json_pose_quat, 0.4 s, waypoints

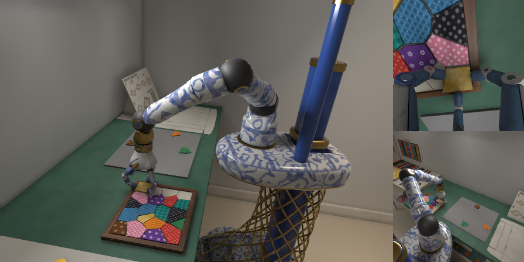R 509 160 19, -2 2 -100, 57 -82 -2, 47, tips 0 -34 135, 28 16 134, -25 14 132. Base. Camera 458 964 594, -13 -91 -40, -99 11 9
{"arm": {"position": [0.509, 0.160, 0.019], "rotation": [0.010, -0.954, -0.300, 0.005], "gripper": 0.047, "thumb": [0.000, -0.034, 0.135], "index": [0.028, 0.016, 0.134], "middle": [-0.025, 0.014, 0.132]}, "base": [0.000, 0.000, 0.000]}

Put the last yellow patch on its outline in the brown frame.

{"arm": {"position": [0.509, 0.159, 0.017], "gripper": 0.032, "thumb": [0.000, -0.031, 0.134], "index": [0.026, 0.013, 0.132], "middle": [-0.024, 0.014, 0.132]}}
